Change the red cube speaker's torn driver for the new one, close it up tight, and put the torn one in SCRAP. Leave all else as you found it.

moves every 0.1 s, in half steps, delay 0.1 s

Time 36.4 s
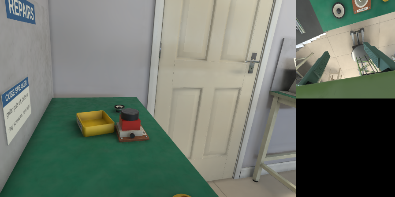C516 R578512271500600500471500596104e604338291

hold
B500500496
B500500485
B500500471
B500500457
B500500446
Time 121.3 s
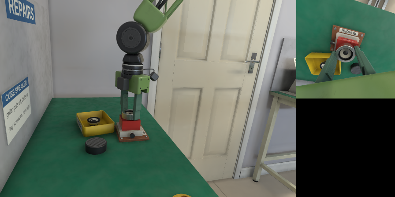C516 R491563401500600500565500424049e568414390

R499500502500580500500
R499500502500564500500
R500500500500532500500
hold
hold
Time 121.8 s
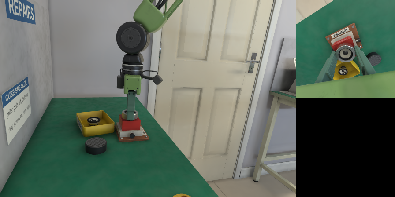C516 R491563401500600500511500401049e568414390

R499500502500498500510
R499500502500492500500
R499500502500464500500
R500500500500434500500
R501500498500422500500
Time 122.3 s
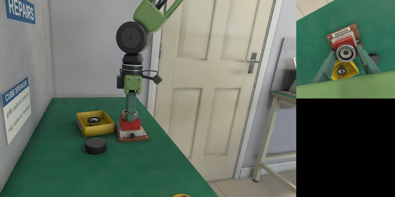C516 R491563401500600500523500403059e568414391

R500500500500422500500
R500500500500422500500
R502500501500420500500
R500500500500420500500
R500500500500422500500
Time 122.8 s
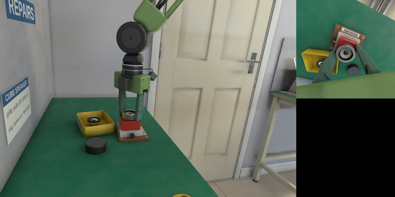C516 R491563401500600500584500445059e568414391

R500500500500422500500
R500498500500420500500
R500500500500420500500
R500500500500422500500
R500500500500422500500
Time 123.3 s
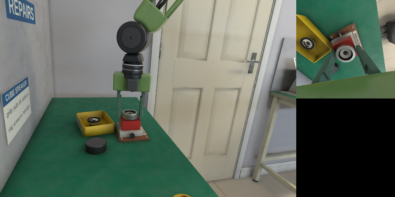C516 R491563401500600500598500518059e568414391

R500500500500420500500
R500500500501420498500
R500500500501422498500
R500500500500422500500
R500500500500422500500
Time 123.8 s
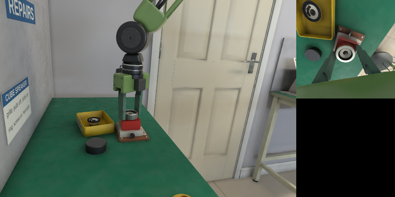C516 R491563401500600500558500581059e568414390

R500500500500420500500
R500500500500420500500
R500500500500422500500
R500500500500422500500
R500500500500420500500
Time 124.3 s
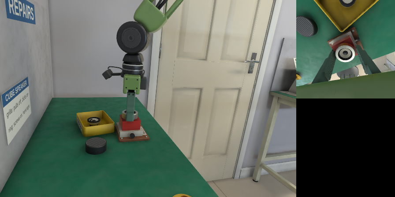C516 R491563401500600500486500599059e568414391

R500500500500420500500
R500500500500422500500
R500500500500422500500
R500500500500422500500
R500498500500420500500
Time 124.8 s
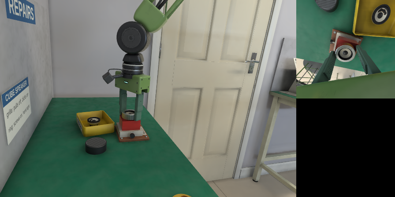C516 R491563401500600500421500562059e568414391

R500500500501420498500
R500500500500422500500
R500500500500422500500
R502498501500420500500
R500500500500420500500
